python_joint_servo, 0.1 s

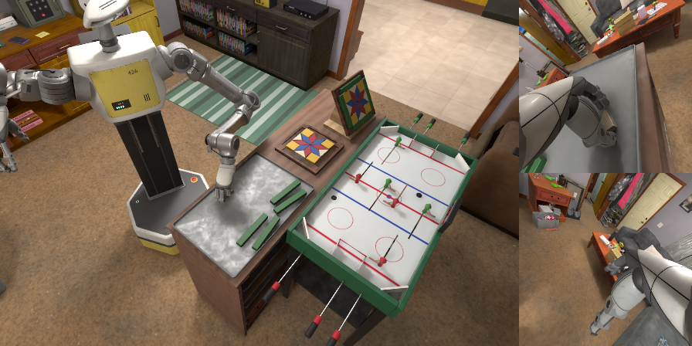R joints 90 115 -55 134 -85 89 -113, 376 -368 437, -1 0 -100, 91 -42 0, 104, tips 9 -10 133, 25 112 135, 7 113 135, -11 113 131. L joints 12 47 -35 127 34 -65 19, 516 210 25, 1 0 -100, -80 60 -1, 57, tips 13 -14 134, 25 -88 135, 7 -88 135, -11 -43 71. Torso joints 747. Base. Camera 1293 -21 1129, -56 30 -77, 46 89 0
right.servo_j([1.574, 2.007, -0.953, 2.341, -1.487, 1.560, -1.964])
right.gripper.move(0.104)
right.move_thumb(0.009, -0.010, 0.133)
right.move_index(0.025, 0.112, 0.135)
right.move_middle(0.007, 0.113, 0.135)
right.move_ring(-0.011, 0.113, 0.131)
left.servo_j([0.214, 0.813, -0.618, 2.211, 0.591, -1.143, 0.327])
left.gripper.move(0.057)
left.move_thumb(0.013, -0.014, 0.134)
left.move_index(0.025, -0.088, 0.135)
left.move_middle(0.007, -0.088, 0.135)
left.move_ring(-0.011, -0.043, 0.071)
torso.move(0.747)
base.move(0.000, 0.000, 0.000)

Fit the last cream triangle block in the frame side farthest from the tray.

left.servo_j([0.215, 0.814, -0.618, 2.211, 0.591, -1.143, 0.327])
left.gripper.move(0.048)
left.move_thumb(0.014, -0.021, 0.134)
left.move_index(0.025, -0.083, 0.135)
left.move_middle(0.007, -0.083, 0.135)
